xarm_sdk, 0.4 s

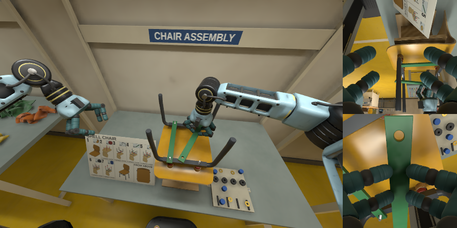R 461 -84 1081, -1 0 -100, -45 -89 1, 13, tips 19 -15 107, 19 14 108, -19 15 107, -19 -15 107. L 385 306 1167, -7 -45 -89, 99 -16 0, 54, tips 19 35 117, 19 -35 118, -19 -35 118, -19 35 118. Base. Camera 135 8 1502, 72 6 -70, 8 -100 0
right.set_servo_cartesian([460.9, -83.7, 1080.9, 179.5, 0.4, -26.7])
right.set_gripper_position(100)
right.move_thumb(18.6, -15.0, 107.4)
right.move_index(18.6, 14.4, 107.7)
right.move_middle(-18.6, 14.5, 106.8)
right.move_ring(-18.6, -15.0, 107.3)
left.set_servo_cartesian([385.4, 306.4, 1166.9, 179.9, 27.1, 80.9])
left.set_gripper_position(408)
left.move_thumb(18.6, 34.8, 117.5)
left.move_index(18.6, -35.0, 117.6)
left.move_middle(-18.6, -34.9, 117.5)
left.move_ring(-18.6, 35.2, 117.9)
base.move(0.0, 0.0, 0.0)

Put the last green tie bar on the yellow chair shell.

right.set_servo_cartesian([495.1, -74.6, 1066.5, 180.4, 0.4, -2.8])
right.set_gripper_position(0)
right.move_thumb(18.6, -4.7, 100.0)
right.move_index(18.6, -0.7, 96.6)
right.move_middle(-18.6, -3.2, 88.2)
right.move_ring(-18.6, 2.0, 91.4)
left.set_servo_cartesian([385.9, 306.9, 1166.5, 180.0, 27.1, 80.9])
left.move_thumb(18.6, 34.3, 116.8)
left.move_index(18.6, -35.4, 117.7)
left.move_middle(-18.6, -35.3, 117.6)
left.move_ring(-18.6, 35.7, 117.4)
base.move(0.1, -0.1, 0.0)
